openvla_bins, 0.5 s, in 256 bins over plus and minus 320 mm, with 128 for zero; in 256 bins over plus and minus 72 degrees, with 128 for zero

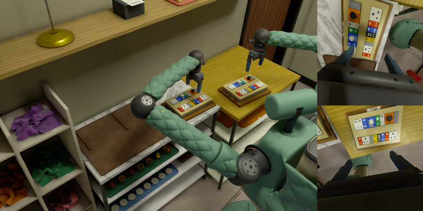R 595 -244 1814, 0 75 66, 81 -39 44, 110. L 211 -114 1773, 0 75 67, 58 54 -61, 90. Base. Camera 2130, 0 -75 -67

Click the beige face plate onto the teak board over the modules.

done
